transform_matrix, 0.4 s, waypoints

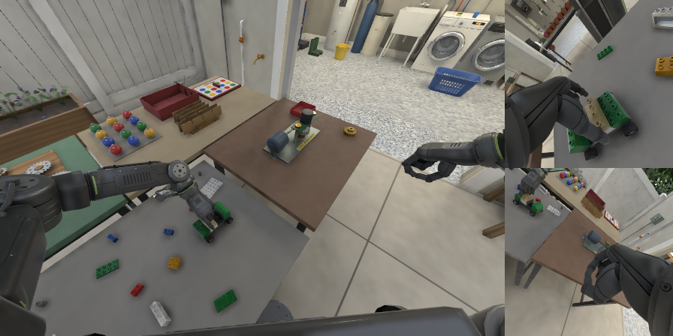R 372 -419 1091, 0 0 -100, 82 57 0, 0, tips 14 33 90, 17 42 91, 6 37 57, -8 35 50, -18 34 46. L 420 141 839, 1 -3 -100, 72 69 -1, 53, tips 13 5 105, 13 -83 105, 6 -37 62, -8 -33 54, -18 -33 49. Base. Head -4 49. Camera 131 -7 1434, 65 -5 -75, -7 -100 0
right matrix: -0.571 0.821 -0.003 0.372 0.821 0.571 0.003 -0.419 0.004 0.000 -1.000 1.091; gripper: 0.000; thumb: 0.014 0.033 0.090; index: 0.017 0.042 0.091; middle: 0.006 0.037 0.057; ring: -0.008 0.035 0.050; little: -0.018 0.034 0.046
left matrix: -0.693 0.721 0.015 0.420 0.721 0.693 -0.026 0.141 -0.029 -0.007 -1.000 0.839; gripper: 0.053; thumb: 0.013 0.005 0.105; index: 0.013 -0.083 0.105; middle: 0.006 -0.037 0.062; ring: -0.008 -0.033 0.054; little: -0.018 -0.033 0.049
base: 0.000 0.000 0.000
head: -0.074 0.852

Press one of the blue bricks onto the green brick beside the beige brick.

right matrix: -0.572 0.820 -0.006 0.372 0.820 0.572 0.007 -0.419 0.009 -0.001 -1.000 1.091; thumb: 0.014 0.035 0.090; index: 0.017 0.041 0.091; ring: -0.009 0.035 0.049; little: -0.018 0.034 0.045
left matrix: -0.693 0.721 0.007 0.420 0.721 0.693 -0.026 0.141 -0.024 -0.013 -1.000 0.863; gripper: 0.041; thumb: 0.013 -0.003 0.105; index: 0.013 -0.074 0.105; ring: -0.008 -0.034 0.055; little: -0.017 -0.033 0.050
